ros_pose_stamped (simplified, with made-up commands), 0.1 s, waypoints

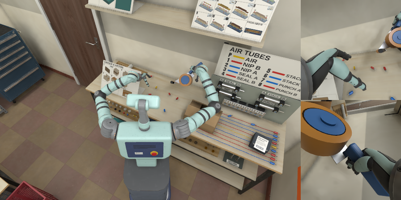R 658 -411 293, 49 -40 -77, 71 70 10, 0, tips 30 56 86, 17 36 89, 4 24 69. L 547 -15 293, -1 -53 -85, -99 11 -5, 81, tips 13 10 103, 18 -86 105, 4 -90 105. Base. Camera -507 -81 1323, 64 4 -77, 1 -100 -4
right_pose: {position: {x: 0.6581, y: -0.4106, z: 0.2929}, orientation: {x: 0.380, y: 0.861, z: -0.088, w: 0.325}}
right_gripper: {position: 0.0000}
right_thumb: {thumb_x: 0.0296, thumb_y: 0.0558, thumb_z: 0.0859}
right_index: {index_x: 0.0172, index_y: 0.0355, index_z: 0.0887}
right_middle: {middle_x: 0.0043, middle_y: 0.0244, middle_z: 0.0694}
left_pose: {position: {x: 0.5470, y: -0.0153, z: 0.2926}, orientation: {x: 0.636, y: -0.720, z: 0.202, w: 0.189}}
left_gripper: {position: 0.0806}
left_thumb: {thumb_x: 0.0131, thumb_y: 0.0101, thumb_z: 0.1034}
left_index: {index_x: 0.0179, index_y: -0.0863, index_z: 0.1052}
left_middle: {middle_x: 0.0038, middle_y: -0.0899, middle_z: 0.1054}
base: {forward: 0.0000, left: 0.0000, turn_left: 0.000}

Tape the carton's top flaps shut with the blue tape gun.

right_pose: {position: {x: 0.6351, y: -0.4244, z: 0.3534}, orientation: {x: 0.217, y: 0.842, z: -0.135, w: 0.475}}
right_thumb: {thumb_x: 0.0301, thumb_y: 0.0715, thumb_z: 0.0702}
right_index: {index_x: 0.0162, index_y: 0.0248, index_z: 0.0794}
right_middle: {middle_x: 0.0034, middle_y: 0.0211, middle_z: 0.0562}
left_pose: {position: {x: 0.5546, y: -0.0764, z: 0.2848}, orientation: {x: 0.644, y: -0.711, z: 0.208, w: 0.191}}
left_thumb: {thumb_x: 0.0131, thumb_y: 0.0092, thumb_z: 0.1038}
left_index: {index_x: 0.0179, index_y: -0.0880, index_z: 0.1046}
left_middle: {middle_x: 0.0039, middle_y: -0.0900, middle_z: 0.1054}
base: {forward: 0.0002, left: 0.0000, turn_left: 0.001}
